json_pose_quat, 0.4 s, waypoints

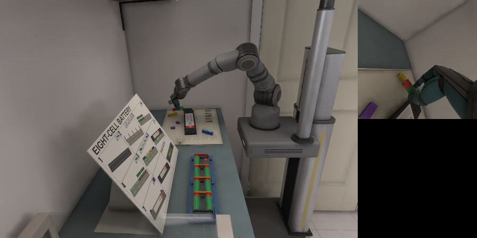R 504 -106 935, -10 -29 -95, 53 -82 19, 6, tips 12 24 105, 13 49 105, 6 38 54. Base. Camera 373 1068 1389, 10 -91 -41, -100 -8 -6
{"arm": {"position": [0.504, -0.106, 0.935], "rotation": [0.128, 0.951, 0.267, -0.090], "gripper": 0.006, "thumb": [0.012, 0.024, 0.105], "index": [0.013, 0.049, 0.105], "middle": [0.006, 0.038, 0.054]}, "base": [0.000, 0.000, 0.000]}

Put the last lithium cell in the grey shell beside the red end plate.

{"arm": {"position": [0.476, -0.011, 0.939], "rotation": [0.131, 0.887, 0.436, -0.071], "gripper": 0.000, "thumb": [0.013, 0.039, 0.101], "index": [0.015, 0.037, 0.101], "middle": [0.006, 0.037, 0.053]}}
